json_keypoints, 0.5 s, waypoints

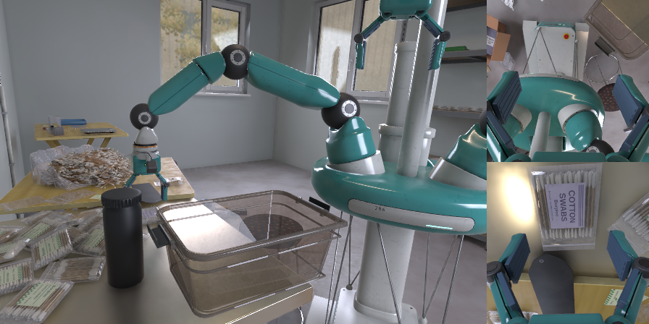R 368 -659 44, 0 0 -100, 79 -62 0, 84. L 432 -82 399, 0 0 -100, 0 -100 0, 96. Camera 1007 -103 356, -90 -38 -23, -39 92 4
{"right": {"points": [367.6, -659.0, 164.2, 327.3, -627.3, 44.0, 408.8, -691.1, 44.4]}, "left": {"points": [431.6, -82.3, 518.8, 431.5, -140.3, 398.8, 431.6, -24.3, 398.7]}}

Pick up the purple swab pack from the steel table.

{"right": {"points": [371.2, -652.2, 132.4, 340.3, -627.9, 12.2, 403.3, -677.2, 12.6]}}
